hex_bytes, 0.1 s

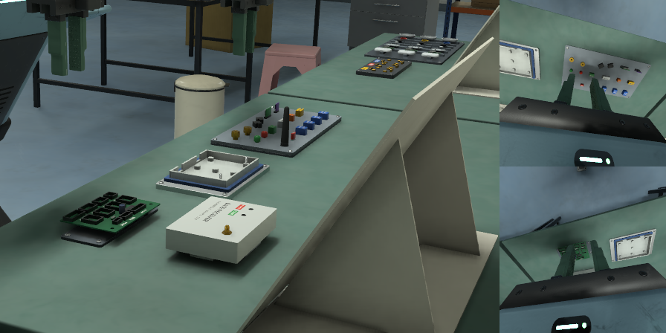R -237 221 1125, 1 100 0, 40 -1 91, 30. L 1 243 1469, 0 100 -1, 39 0 92, 30. Base. Camera 412, 1 30 95, 100 -5 0

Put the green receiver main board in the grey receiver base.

6FA7898B27FF8027F0CDD7C1832896800800800CB8800800800
